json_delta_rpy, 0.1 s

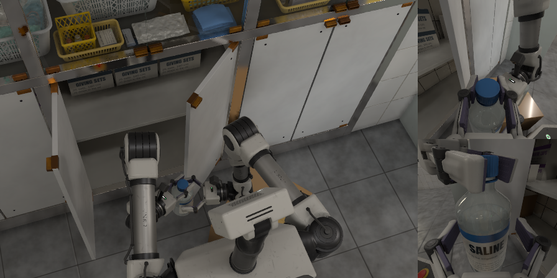R 443 38 561, 26 96 -9, 97 -26 0, 96. L 444 23 646, 49 -85 -21, -87 -50 0, 35. Camera -277 282 2257, 46 -21 -86, -32 -95 6

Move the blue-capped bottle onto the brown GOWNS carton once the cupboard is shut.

{"left": {"grip": 0.26}}
